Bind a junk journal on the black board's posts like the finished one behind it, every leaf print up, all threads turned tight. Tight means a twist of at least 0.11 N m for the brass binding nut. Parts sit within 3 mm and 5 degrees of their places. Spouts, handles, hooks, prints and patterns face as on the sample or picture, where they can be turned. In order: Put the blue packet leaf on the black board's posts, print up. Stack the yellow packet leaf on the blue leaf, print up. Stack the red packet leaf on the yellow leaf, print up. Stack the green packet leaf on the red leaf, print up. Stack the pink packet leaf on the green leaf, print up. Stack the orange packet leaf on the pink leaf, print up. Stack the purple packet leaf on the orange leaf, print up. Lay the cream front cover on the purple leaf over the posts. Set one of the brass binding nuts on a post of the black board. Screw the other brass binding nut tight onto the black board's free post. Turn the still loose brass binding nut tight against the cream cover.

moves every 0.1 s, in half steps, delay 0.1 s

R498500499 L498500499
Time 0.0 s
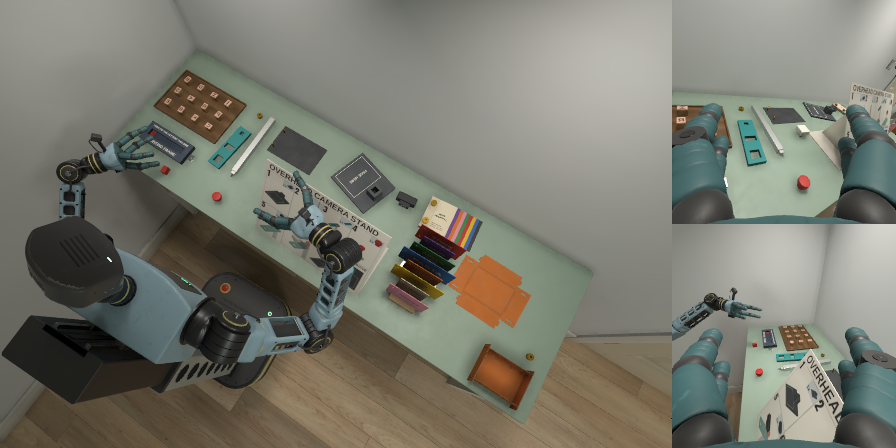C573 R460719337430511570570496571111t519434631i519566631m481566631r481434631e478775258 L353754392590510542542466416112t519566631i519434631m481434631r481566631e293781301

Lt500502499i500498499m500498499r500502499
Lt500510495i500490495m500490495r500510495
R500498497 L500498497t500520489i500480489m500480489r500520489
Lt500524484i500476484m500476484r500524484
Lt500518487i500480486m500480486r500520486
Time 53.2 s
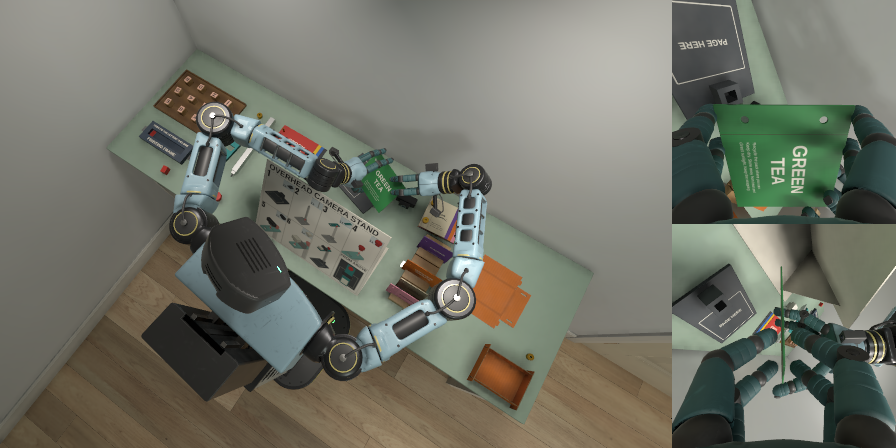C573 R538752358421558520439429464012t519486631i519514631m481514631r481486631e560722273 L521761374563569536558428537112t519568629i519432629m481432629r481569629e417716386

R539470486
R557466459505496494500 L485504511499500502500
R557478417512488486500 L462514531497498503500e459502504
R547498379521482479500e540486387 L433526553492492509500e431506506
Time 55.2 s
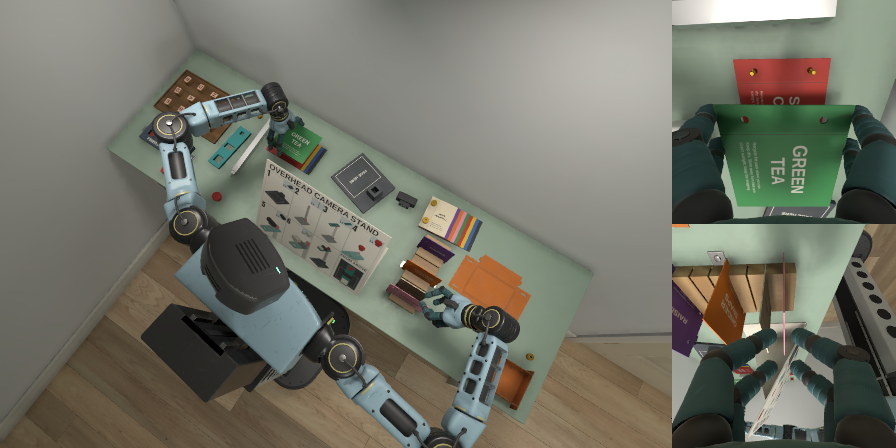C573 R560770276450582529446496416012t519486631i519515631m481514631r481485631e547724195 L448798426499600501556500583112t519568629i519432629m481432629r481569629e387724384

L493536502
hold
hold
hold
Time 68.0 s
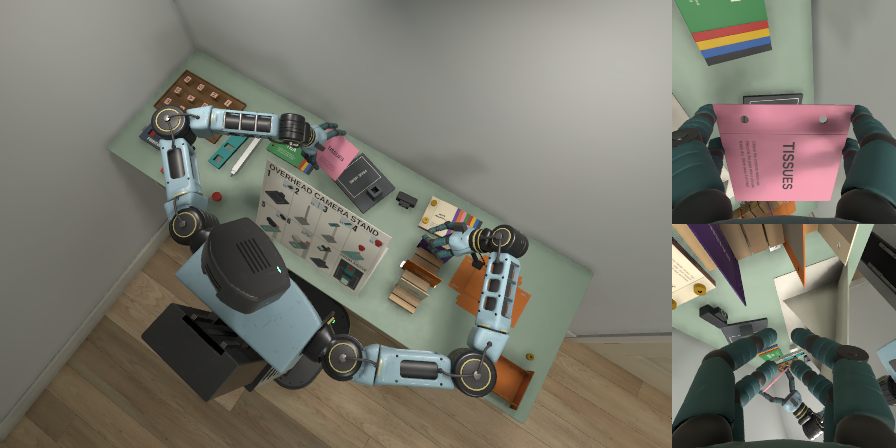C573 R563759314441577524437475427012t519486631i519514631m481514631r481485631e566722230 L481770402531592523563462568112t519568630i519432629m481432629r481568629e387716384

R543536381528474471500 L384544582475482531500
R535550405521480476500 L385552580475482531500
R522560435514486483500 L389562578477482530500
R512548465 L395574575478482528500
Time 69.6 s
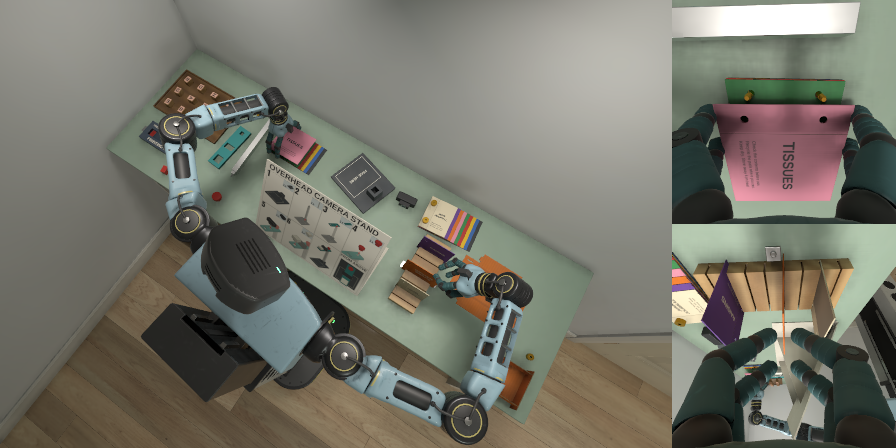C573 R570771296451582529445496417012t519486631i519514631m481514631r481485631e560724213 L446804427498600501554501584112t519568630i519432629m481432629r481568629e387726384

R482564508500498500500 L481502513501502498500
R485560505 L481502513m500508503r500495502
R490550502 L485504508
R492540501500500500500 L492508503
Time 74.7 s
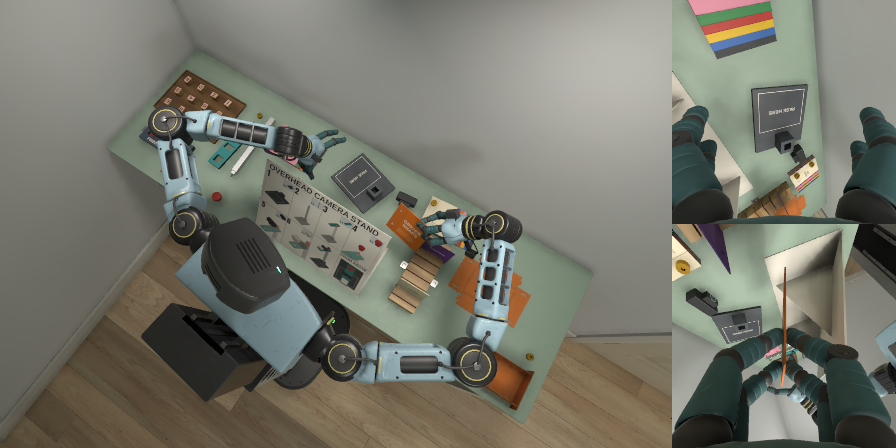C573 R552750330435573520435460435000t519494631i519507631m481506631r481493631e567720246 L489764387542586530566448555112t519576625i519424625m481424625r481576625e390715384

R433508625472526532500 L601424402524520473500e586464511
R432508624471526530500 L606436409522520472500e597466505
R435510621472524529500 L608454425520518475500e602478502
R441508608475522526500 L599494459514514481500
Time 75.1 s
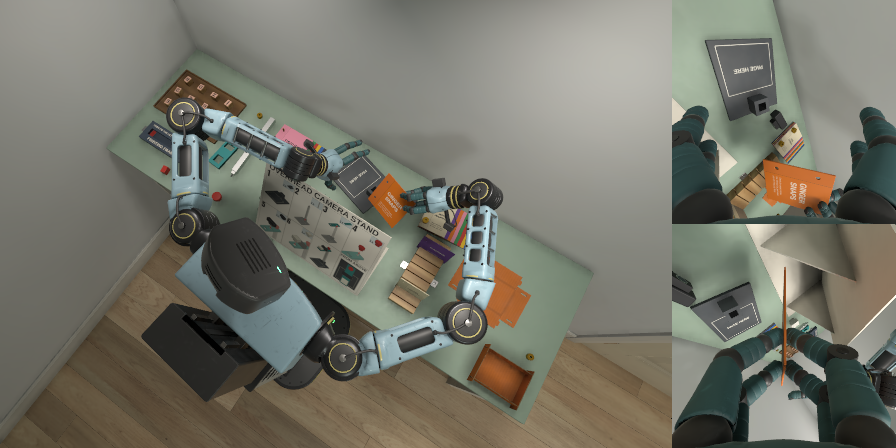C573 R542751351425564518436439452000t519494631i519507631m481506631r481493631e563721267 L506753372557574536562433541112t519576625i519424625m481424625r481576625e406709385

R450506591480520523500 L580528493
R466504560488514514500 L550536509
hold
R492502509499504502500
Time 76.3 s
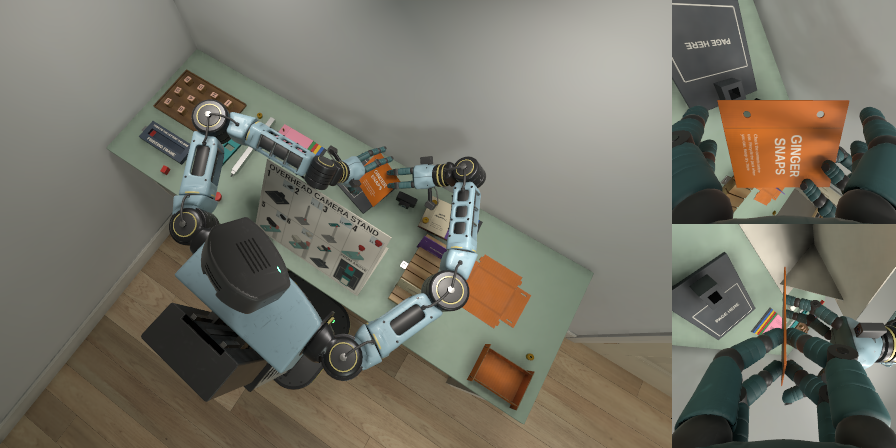C573 R535752363421558520439429464000t519494631i519507631m481506631r481493631e557723278 L521761373562571533560429537112t519576625i519424625m481424625r481576625e416714386

hold
hold
hold
Rt500510496r500515492
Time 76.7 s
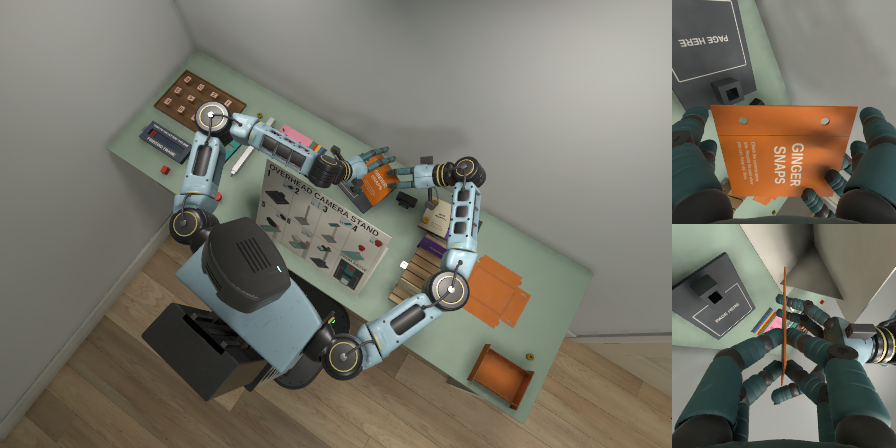C573 R535752363421558520439429464000t519494631i519507631m481506631r481493631e557723278 L521762374563571532560429537112t519576625i519424625m481424625r481576625e417714386

Lt500486506i500511506m500511506r500488506
Lm500512506
Lt500488504i500510505m500511505r500489505
Lt500500501i500498499m500498499r500499500
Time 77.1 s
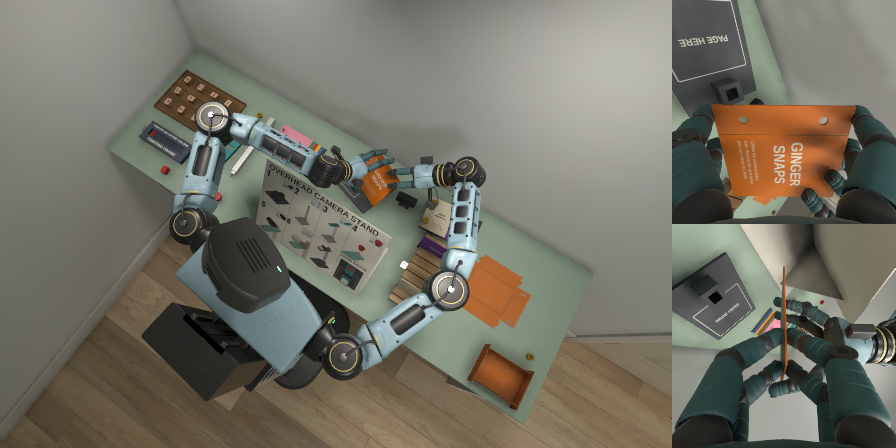C573 R535752363421558519439429464000t519494631i519507631m481506631r481493630e557723278 L521762374563571532560429537112t519567629i519430629m481430629r481568629e417714386

Lt500493503i500504502m500504502r500498501
Lt500490504i500508503m500508503r500495502
hold
hold
Rt500505498i500492497m500493497r500508497
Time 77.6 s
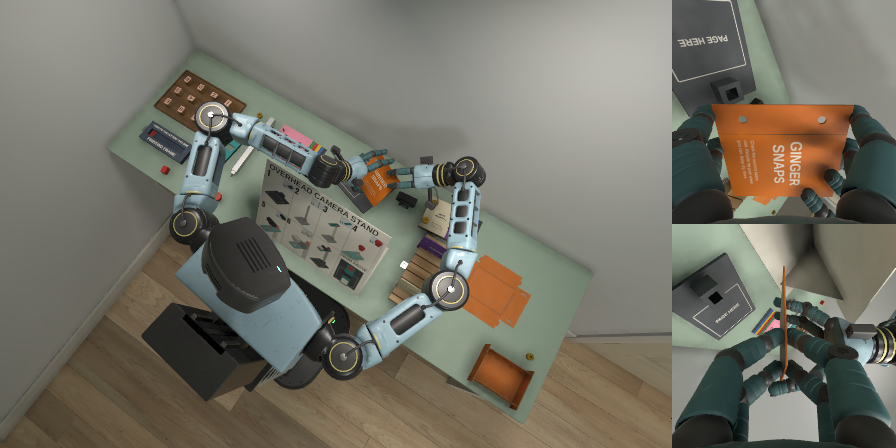C573 R535752363421558519439429464000t519495631i519507631m481506631r481493630e557723279 L521761374563571533560429537112t519566630i519430629m481431629r481568629e417714386

Rt500499500i500499500m500501500r500501500
Rt500498500i500502500m500502500r500498500
Rt500496500i500504500m500504500r500496500
Rt500492499i500507499m500508499r500493499
Rm500507500r500493500
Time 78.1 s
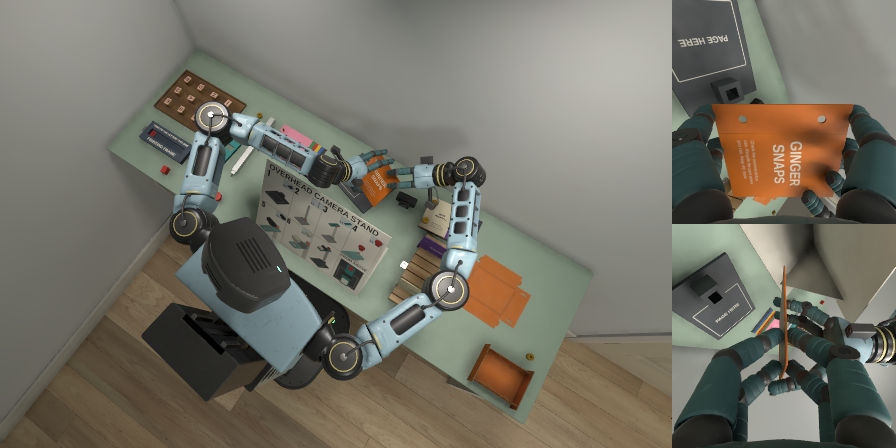C573 R535752363421558520439429464003t519491631i519511632m481509631r481489631e557723278 L521762374563571532560429537112t519566631i519430629m481430629r481567630e417715386

Rt500496500i500503500m500504500r500497500
hold
R512488495r500501500
R537470488
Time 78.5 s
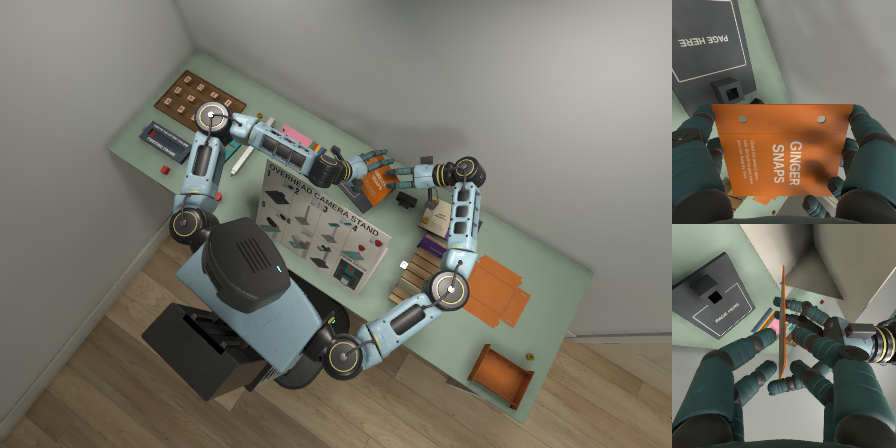C573 R535752363421558520439429464013t519485631i519515631m481514631r481485631e557723278 L521762374563571532560429537112t519566631i519430629m481430629r481567630e417715386

R562466472504496495500 L485504511499498502500
R579478446513490488500 L462514531497498503500
R584498428521482479500 L431526554492494509500t500493502i500509503m500509503e432506505
R581516414526478473500 L404538570486486519500e418504503
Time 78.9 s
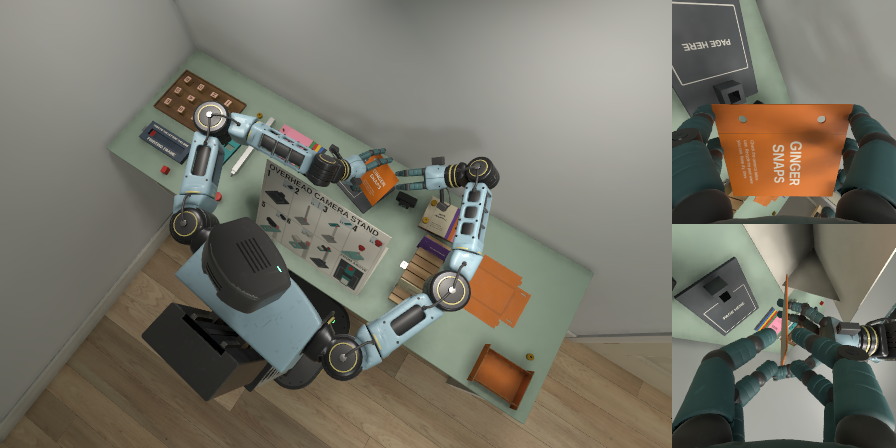C573 R546748358423560520438433459013t519486631i519515632m481514631r481485631e559721275 L518763377562572532561430538112t519566631i519430629m481430629r481567630e411715386

R576526410529476470500 L385544580479482527500e415502497
R572532409529476470500 L378548585475478531500
R572534409529476470500 L374548587474478533500
R572534409528474468500e520502419 L374548587474478533500
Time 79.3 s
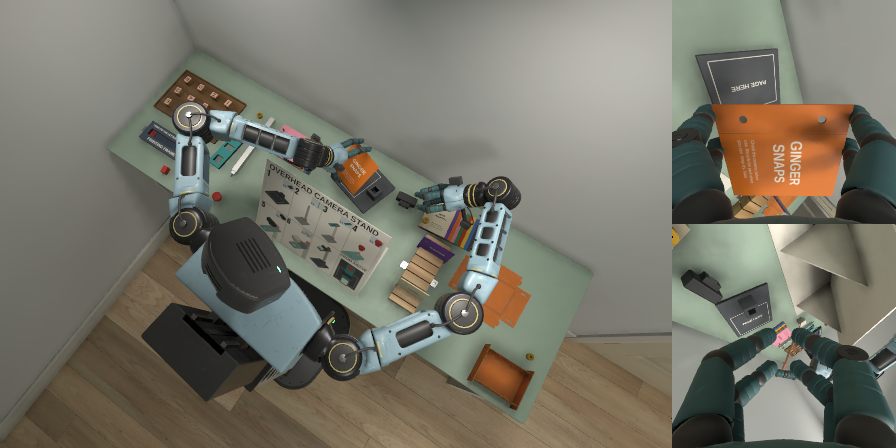C573 R559753343431569521435452441013t519486631i519515632m481514631r481485631e565721261 L500771390548583529565444552112t519566630i519431629m481431629r481567630e397716386

R572534409528474468500e516500421 L371550587474476533500
R572534409528474468500e512504420 L371550587473476534500
R572534409529476470500e507506419 L371550587473476534500
R572536409529476470500 L373550588473478534500
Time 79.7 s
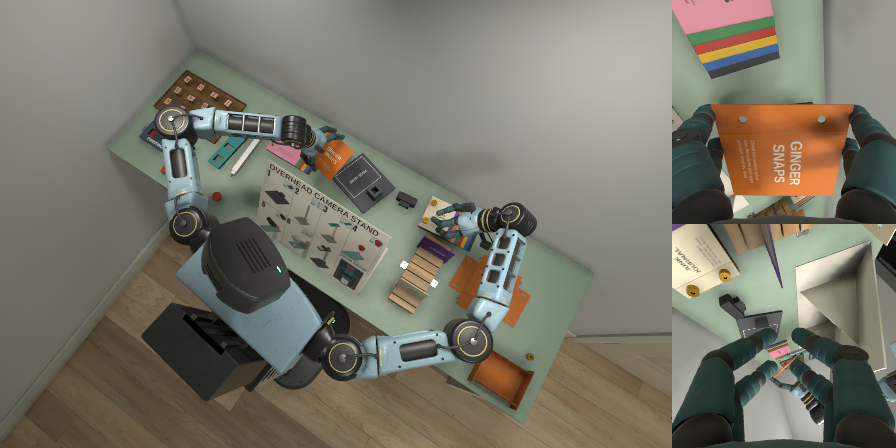C573 R571759329441577524438475426013t519486631i519515632m481514631r481485631e567722246 L479779405528594521566466567112t519566630i519431629m481431629r481567630e387718384

R563544419525478474500 L374550587474478533500
R544558440517484480500 L374550587474478533500
R526556464511490488500 L382558580475478531500
R513538482 L398572568479482527500
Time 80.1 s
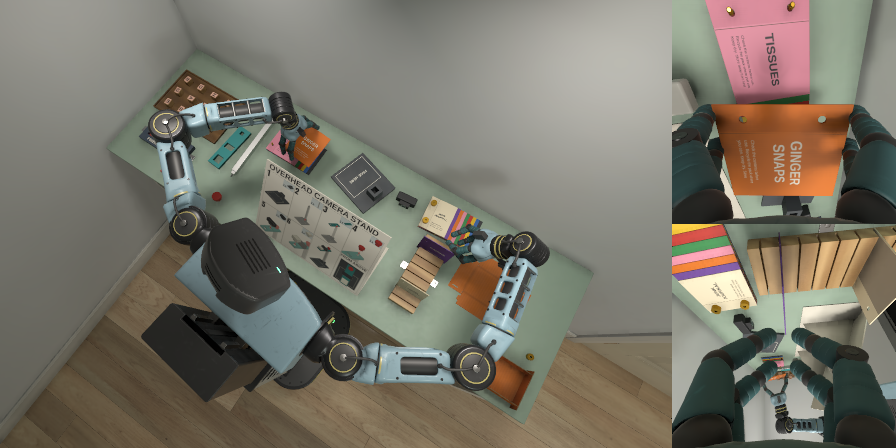C573 R581767317449581528444494417013t519486631i519515632m481514631r481485631e567724236 L458788419508599508561489578112t519566630i519431629m481431629r481567630e385721383

R504518493 L425580549486486519500
L457578528
L481560510
L493536502
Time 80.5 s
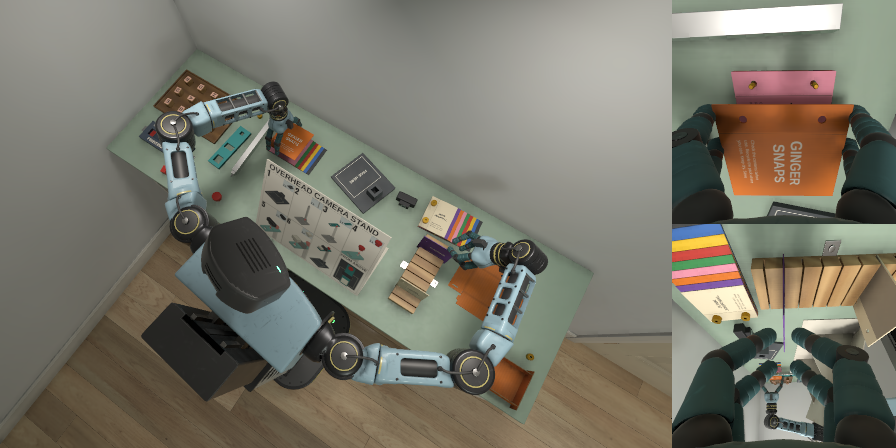C573 R582770315450582529445496416013t519486631i519515632m481514631r481485631e567725235 L447801427498600499556502583112t519566630i519431629m481431629r481567630e388725384

L498516499502500501500
hold
hold
hold
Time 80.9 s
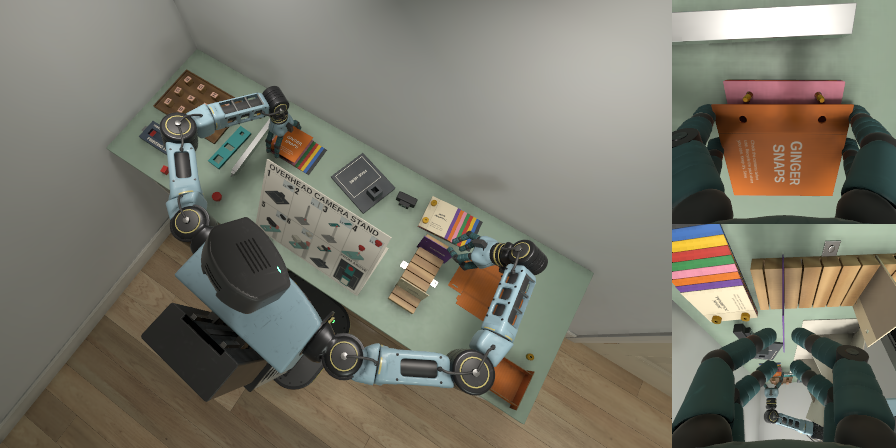C573 R582770315450582529445496417013t519486631i519515632m481514631r481485631e567725236 L446804427497600500556502583112t519566630i519431629m481431629r481567630e389726384

R490524502 L493498502
R483548507500500497500 L488500508
R481562507 L482502511
R485560505 L482504511i500509504m500509504r500497501e500496500
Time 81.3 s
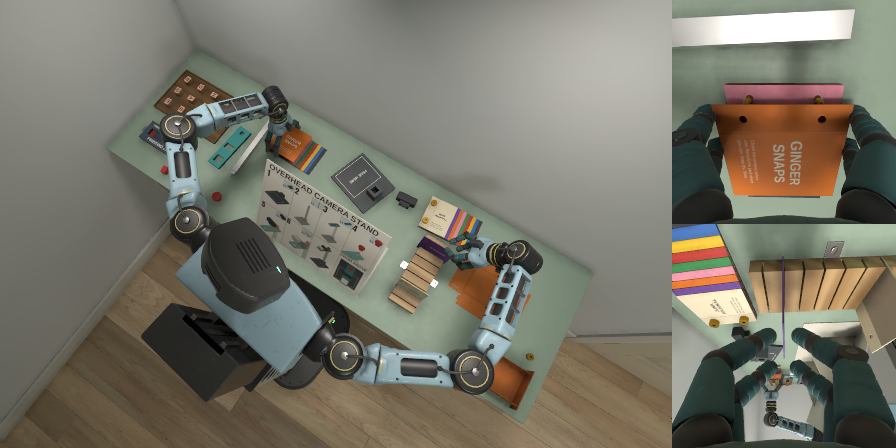C573 R580776316450582529445496416013t519486631i519515632m481514631r481485631e566727236 L445804428497600500556502583112t519566630i519431629m481431629r481567630e388726384

R490550502 L486504507
R493538499 L492506503
R496522499 L497510500
R497510497 L498514499
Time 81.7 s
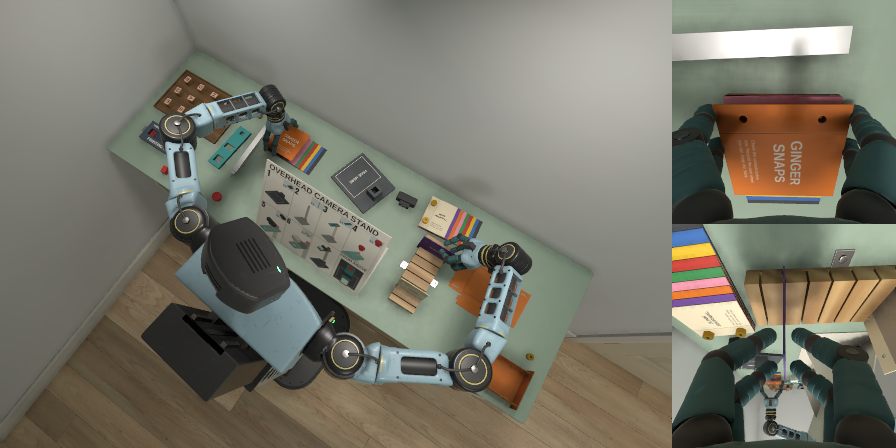C573 R579783317451582529445496416013t519486631i519515632m481514631r481485631e566729236 L444805429497600500556502583112t519566630i519431629m481431629r481568629e388725384

L500516497
L500516497
L498514499
L497510500
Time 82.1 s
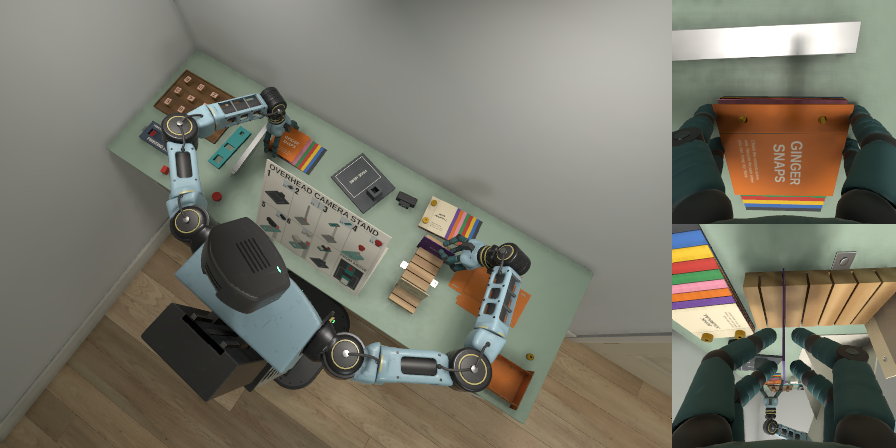C573 R579784317451582529445496417013t519486631i519515632m481514631r481485631e566729236 L444808429497600500556502583112t519566630i519431629m481431629r481568629e389726384

hold
L497504497
hold
L498504499
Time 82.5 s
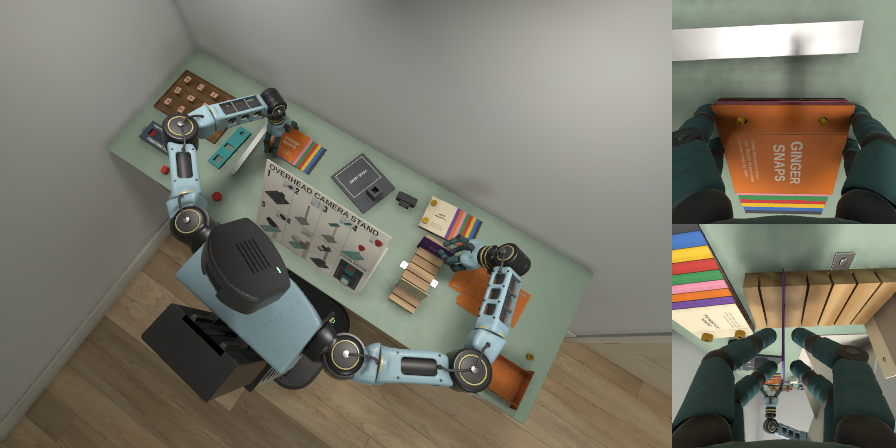C573 R579784317451582529445496417013t519486631i519515632m481514631r481485631e566729236 L444809429497600500556502583112t519566630i519431629m481431629r481568629e389727384

hold
L498500499
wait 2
R498502499500498500500t500505500i500494500m500495500r500504500 Lt500496502i500504502m500504502r500498501
R498506499500498503500 Lt500499500i500499500m500499500r500499500
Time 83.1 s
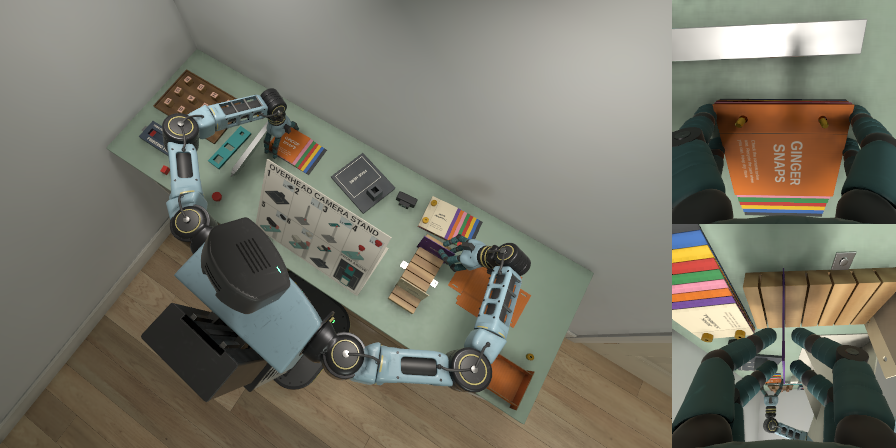C573 R579784317451582529445496416011t519487631i519514632m481513631r481486631e566729236 L444809429497600500556502583112t519567630i519431629m481431629r481568629e389727384

Rt500506500i500494500m500495500r500505501 Lt500502500i500498499m500498499r500502500
R498504499t500506500i500494499m500495500r500505500 Lt500504498i500496497m500497497r500504498
Rt500505500i500494500m500495500r500505500 L498498499t500511494i500491494m500491494r500511494
R498496499t500501499i500498499m500497499 L498492499i500493495m500492495r500510494
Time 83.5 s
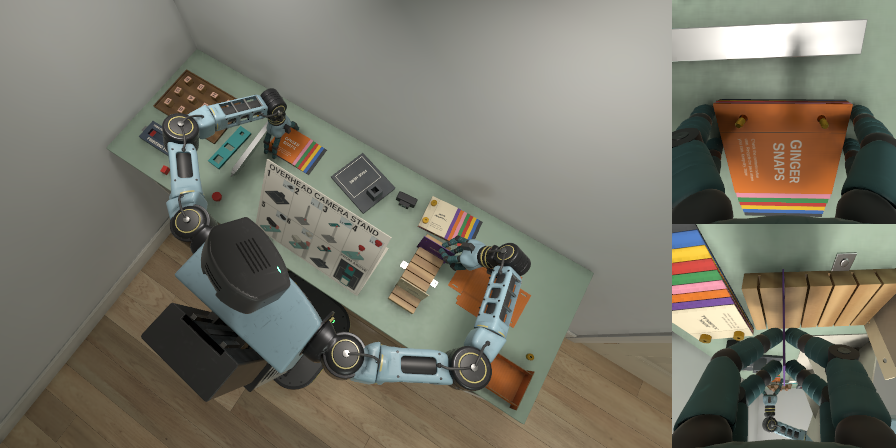C573 R579785317449581528446495416000t519493632i519508632m481508632r481492631e566729236 L443809429497600500556502583112t519572628i519426627m481427627r481573627e389727384

R500478500t500504498i500493497m500494497r500505498 L500464497t500505497i500498499m500498499r500505497
R499456502t500508496i500488494m500489494r500511495 L504434493503502497500r500500499
R493422505t500511495i500485492m500486492r500514492 L529410470508506491500t500499501r500498501
R485396511t500510495m500487493 L554404444513512485500
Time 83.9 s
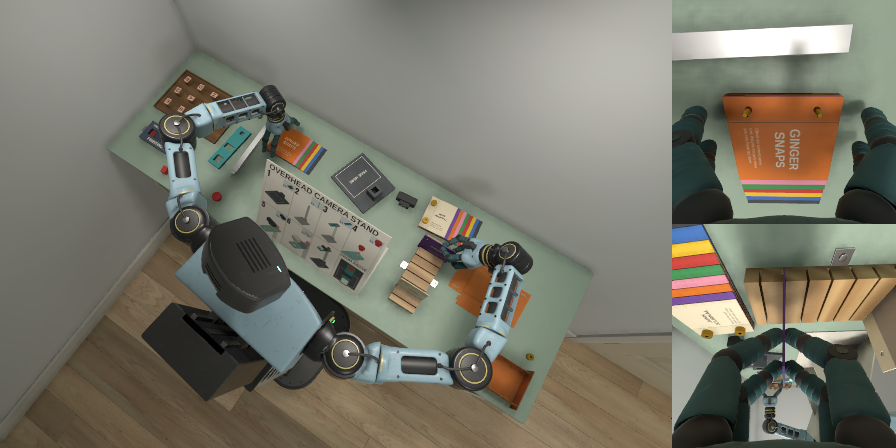C573 R579779317449582528446495416000t519493631i519507631m481506631r481493631e566728236 L445801428499600502557500582112t519577625i519423625m481424625r481577624e386724383

R467376522 L578406420518516479500
R450370536r500513494e500456521 L591414407522518474500
R434374551497502503500 L597418401524518473500e485476492
R422390562492506509500 L598422400524520473500
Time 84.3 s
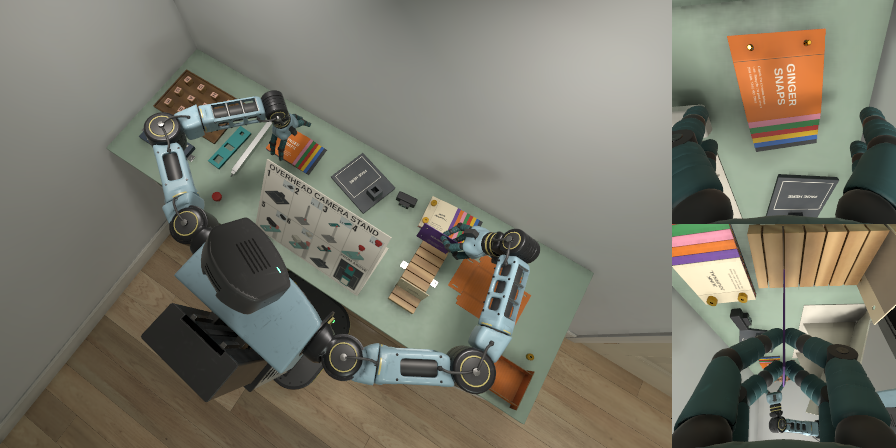C573 R572759323450582528445495416000t519494631i519507631m481506630r481493630e567721238 L459786415512598513563482576112t519576625i519424625m481424625r481576625e381721382

R421426569483512517500 L599422398522520472500
R424462575476518524500 L599424398522520472500
R429490576472524529500 L601424400522520472500
R431502576471526530500 L601422400522520472500
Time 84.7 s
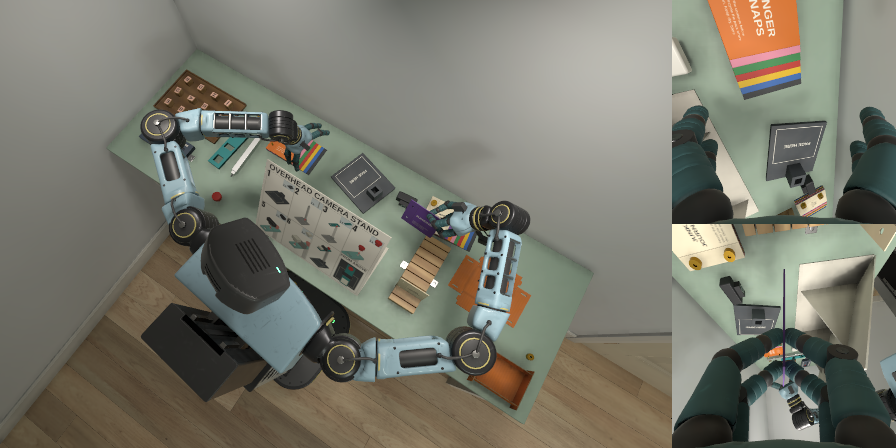C573 R560749335443579524440479423000t519494631i519507631m481506630r481493631e566718250 L475774399529593524566462565112t519576625i519424625m481424625r481576625e383717382

R431506576471526530500 L601422400522520472500
R431508576471526530500 L599424398523520470500e565468514
R431508576471526530500 L599424398525520471500
R431506576471526530500 L600426401525520471500
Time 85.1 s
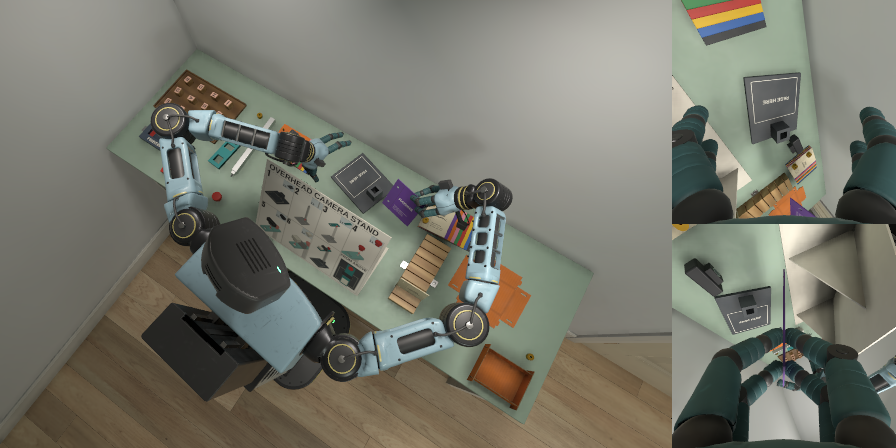C573 R549751348433571520435456438000t519494631i519507631m481506630r481493631e564719263 L492761382546583532565444551112t519576625i519424625m481424625r481576625e393712385

R431506576472526532500 L604436408524520473500
R434506573472524532500 L608456422520520475500
R439506567474522527500 L598494458514514481500e589498501
R449506556477520523500 L580528493e569510500
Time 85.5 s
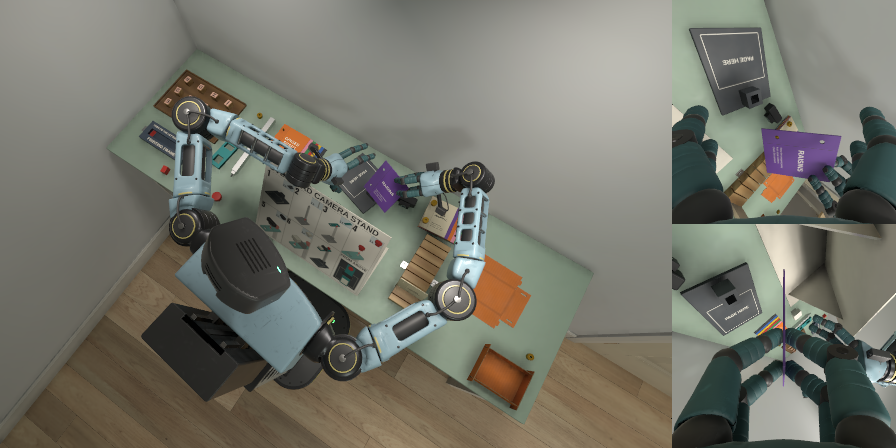C573 R538752360423562518438436456000t519494631i519507631m481506630r481493631e558721276 L510753370560571536561430537112t519576625i519424625m481424625r481576625e410709385

R466504536 L550536509
R480500517493508508500
hold
hold
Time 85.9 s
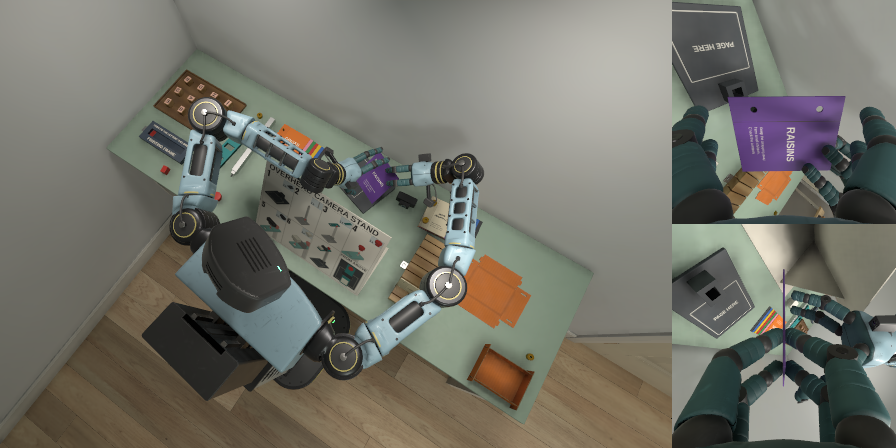C573 R534752365421558519440429464000t519494631i519507631m481506630r481493631e556723280 L517757371562570536560428535112t519576625i519424625m481424625r481576625e415710385

hold
hold
hold
L515514510499500502500
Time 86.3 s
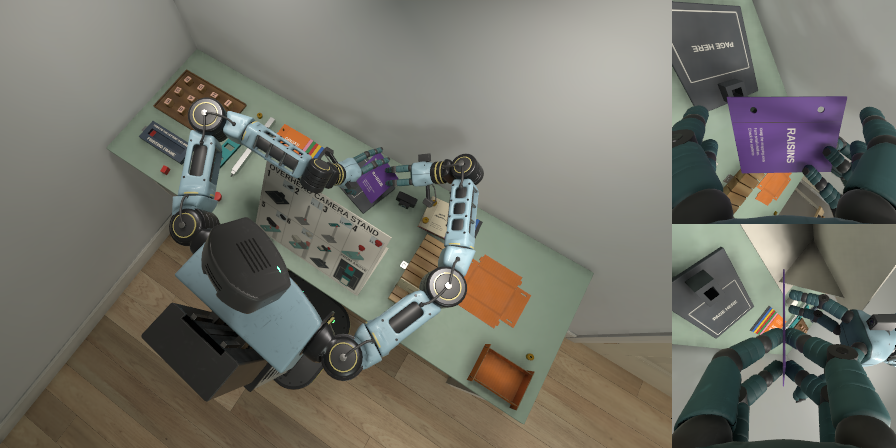C573 R534752365421558519440429464000t519494631i519507631m481506630r481493631e556723280 L517757371562570536560428535112t519576625i519424625m481424625r481576625e415710385

L528524519497500500500
L527524518
L515514510497500500500
hold
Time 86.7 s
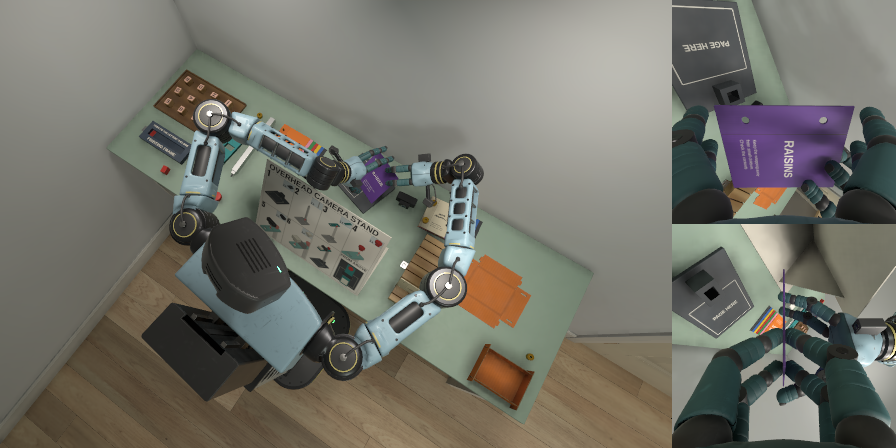C573 R534752365421558519440429464000t519494631i519507631m481506630r481493631e556723280 L521761374562570535560429536112t519576625i519424625m481424625r481576625e417712385

R497498497
hold
hold
Lt500485506i500514506m500512506r500489506
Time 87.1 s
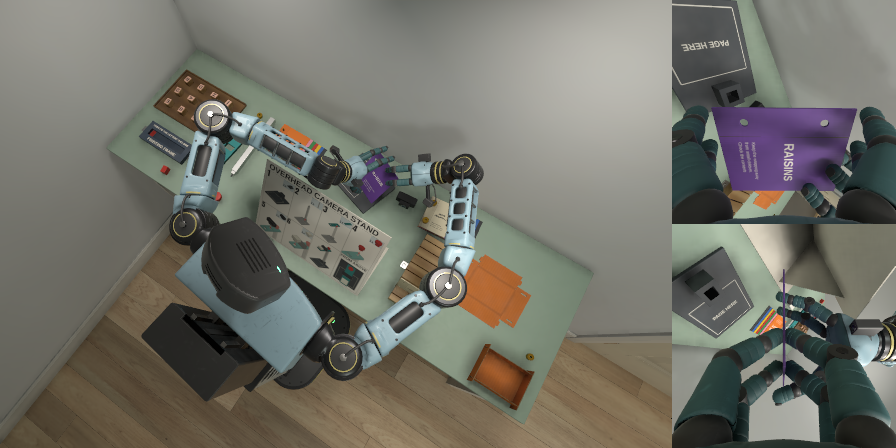C573 R534752365421558520439429464000t519494631i519507631m481506630r481493631e556723280 L521761374562571535560429537112t519576625i519424625m481424625r481576625e417712385

hold
Lt500488504i500512504m500512504r500489505
Lt500495502i500498499m500499499r500502499
L498500499t500492503i500504502m500504502r500497501
Lt500490504i500508504m500508504r500494503
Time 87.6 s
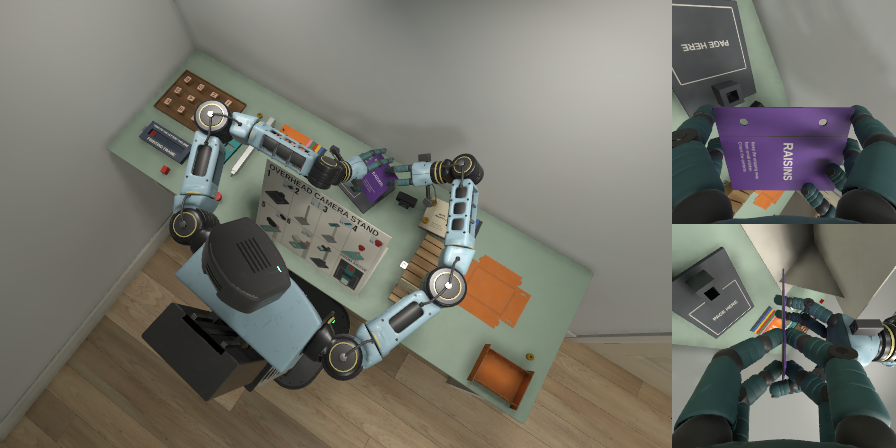C573 R534752365421558519439429464000t519494631i519507631m481506630r481493631e556723280 L521761374562571535560429537112t519567630i519430628m481430628r481569629e417712385

Rm500488494 Lt500491503i500510504m500510504r500493503
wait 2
Rt500504498i500492497m500494498r500507497
Rt500500501i500501500m500499500r500499500
Rt500498500i500502500m500502500r500498500
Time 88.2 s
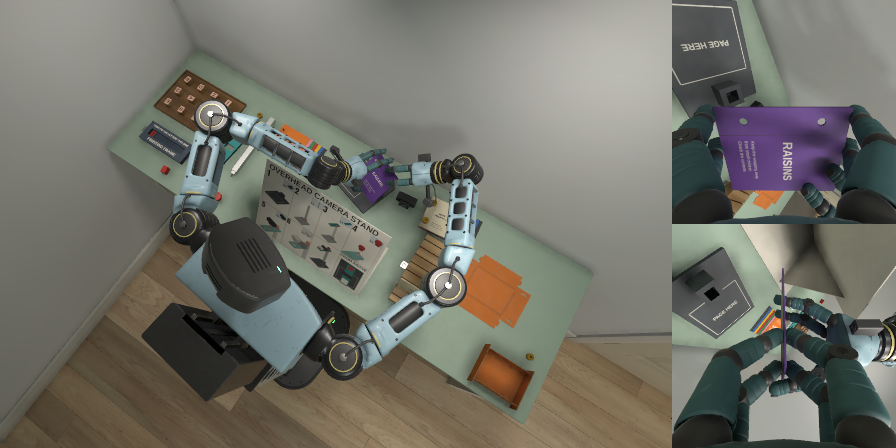C573 R534752365421558519439429464000t519493631i519508631m481507631r481492631e556723280 L521761374562571535560429537112t519566630i519431629m481431629r481568630e417713385

Rt500496500i500504500m500504500r500496500
Rt500494499i500506499m500507499r500495499
Rt500494500i500505500m500506500r500495500
Rr500497500
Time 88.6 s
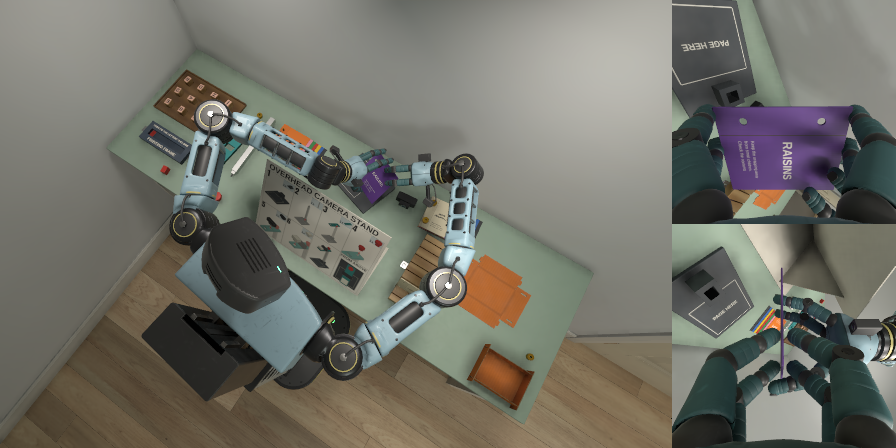C573 R534752365421558519440429464009t519487631i519513631m481512630r481487631e556723280 L521761374562571535560429537112t519566630i519430629m481431629r481568630e417713385

hold
R514488493
R539470486
R558466458507496495500 L486504509
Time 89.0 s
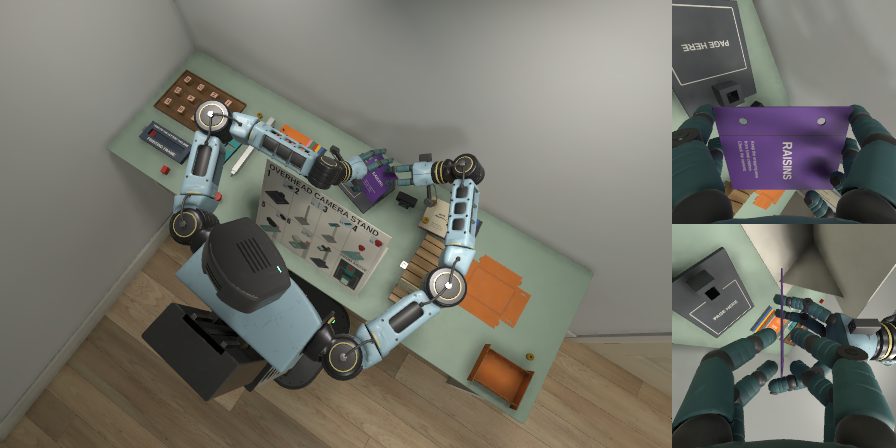C573 R536750364421558520440429464012t519485631i519514631m481514631r481486631e556722281 L521761374562571535560429537112t519566630i519430629m481431629r481568630e417713385

R564480418518490489500 L462514531497498503500
R557502380526486483500 L431526554492494509500t500492502m500508503r500496501
R548520356531482479500 L404536570484486518500e418506503
R539530346534480476500 L386544579478482526500
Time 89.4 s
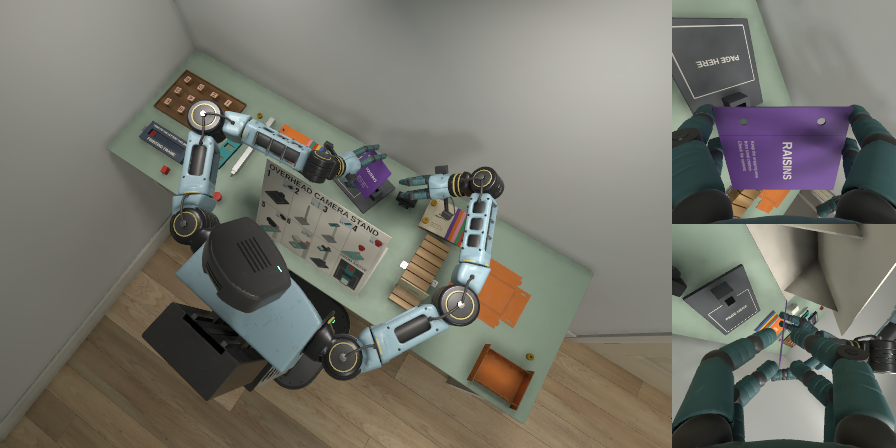C573 R546749349424561522437439452012t519485631i519514631m481514631r481486631e564722263 L512765381557574534562433541112t519565630i519430629m481431629r481567630e408714386

R535536342535478478500 L378548585474478530500
R535538342537478476500 L374550587472478532500
R535540342534478476500 L373550588474478533500
R535538342535478475500 L373550588473478534500
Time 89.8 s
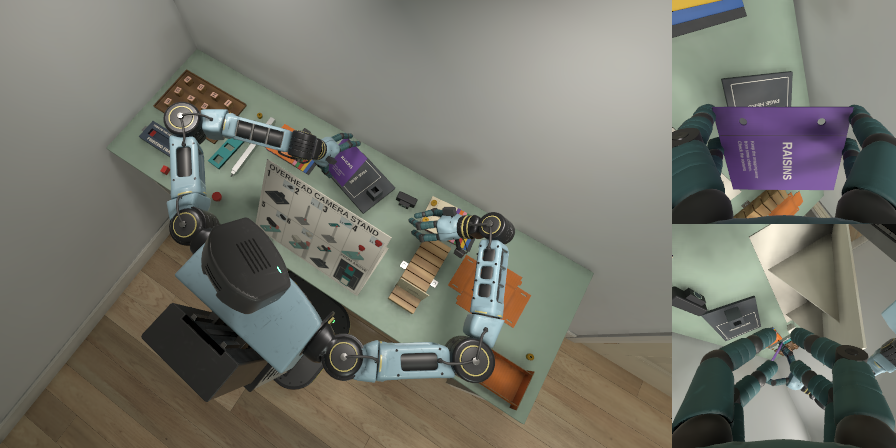C573 R552756323430566527436460434012t519485631i519514631m481514631r481486631e567724235 L492773396540587528566451557112t519565630i519430629m481431629r481567630e394716385

R533538343534478476500 L373552588473478534500e454510489
R533538343534478476500 L371552587471478533500e460506489
R533540343534478476500 L371552587472478532500
R529548363530480478500 L373552588472476532500
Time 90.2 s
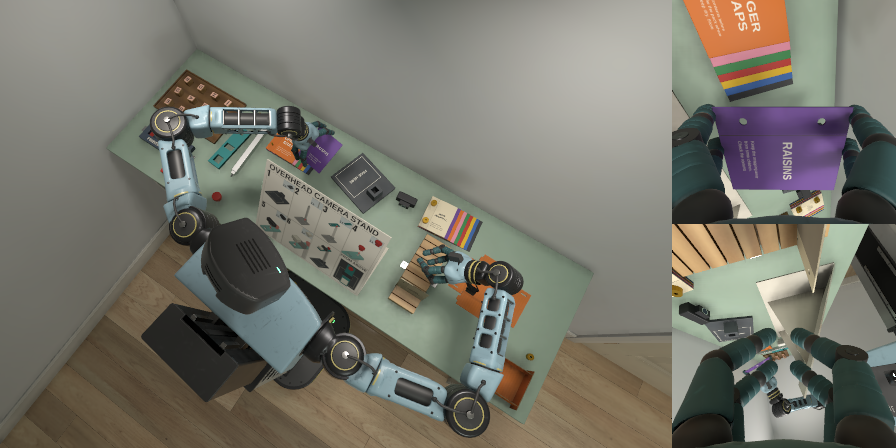C573 R558762298436570534440483422012t519485631i519514631m481514631r481486631e559724211 L471782410520597517565474571112t519565630i519430629m481431629r481567630e386718383

R521560396522484484500 L371552590474476533500
R513558437514490491500 L382560583475478531500
R506540468507494495500 L401574571479482527500
L430580550486488519500
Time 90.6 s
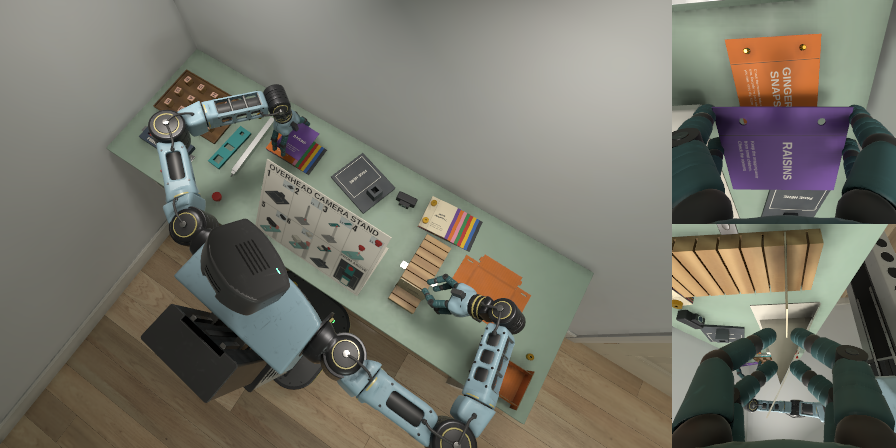C573 R561771285439570537445496417012t519485631i519514631m481514631r481486631e553723201 L451792424502600504558496581112t519565630i519430629m481431629r481567630e386721383

L458578527t500493503m500509504
L480560511
L492536503
Li500510503m500509503
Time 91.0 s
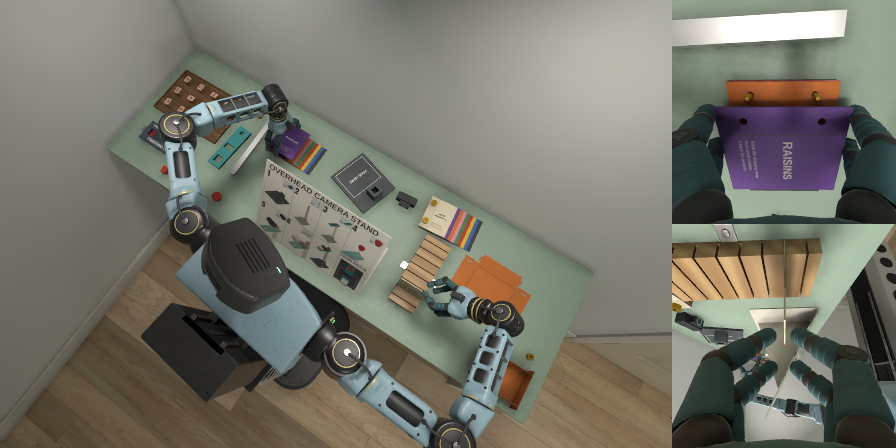C573 R561772284439570537445496416012t519485631i519514631m481514631r481486631e552723201 L446803428497600500556501583112t519566630i519431629m481431629r481568629e388725384

R498500499 L498504499
hold
hold
R490524502 L493500502
R482548505 L488502505498500499500
